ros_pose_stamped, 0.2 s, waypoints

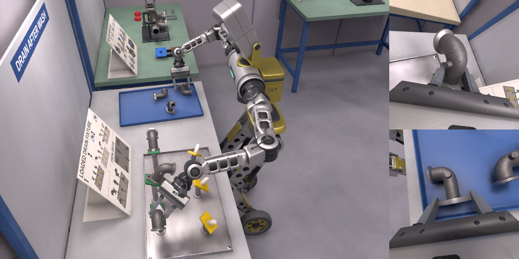R 340 -346 24, -4 50 -87, 100 9 0, 74. L 511 668 157, 69 44 -58, 72 -53 45, 38. Base. Camera 435 1419 1176, -7 -76 -64, -99 12 -3
right_pose: {position: {x: 0.3395, y: -0.3457, z: 0.0240}, orientation: {x: -0.651, y: -0.714, z: -0.175, w: 0.190}}
right_gripper: {position: 0.0735}
left_pose: {position: {x: 0.5110, y: 0.6685, z: 0.1571}, orientation: {x: 0.744, y: 0.486, z: 0.458, w: 0.007}}
left_gripper: {position: 0.0384}
base: {forward: 0.0000, left: 0.0000, turn_left: 0.000}

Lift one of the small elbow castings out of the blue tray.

right_pose: {position: {x: 0.3393, y: -0.3457, z: 0.0239}, orientation: {x: -0.651, y: -0.714, z: -0.174, w: 0.190}}
right_gripper: {position: 0.0635}
left_pose: {position: {x: 0.5108, y: 0.6671, z: 0.1566}, orientation: {x: 0.746, y: 0.486, z: 0.456, w: 0.006}}
left_gripper: {position: 0.0284}
